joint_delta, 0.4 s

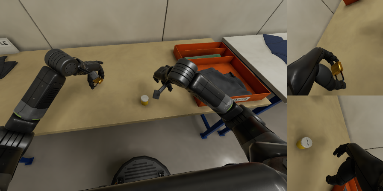R joints 41 35 -41 126 25 -97 15, 453 -168 146, 19 -33 -93, 87 50 0, 67, tips 15 6 124, 24 88 125, 6 89 125, -10 40 66, -21 40 60. L joints 47 33 -37 106 41 -83 10, 530 164 145, 9 10 -99, -86 50 -3, 60, tips 18 0 124, 25 -75 129, 3 -75 128, -17 -145 97, -39 -124 85. Torso joints 305. Base. Head -8 52. Camera 82 -10 587, 58 -9 -81, -14 -99 0

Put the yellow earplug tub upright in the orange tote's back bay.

R505429441477434482530498t500500500i500499500m500498500r500500499l500499500 L500500500501500499500485t498490500i500505499m500507498r500501501l500500500 B500500500
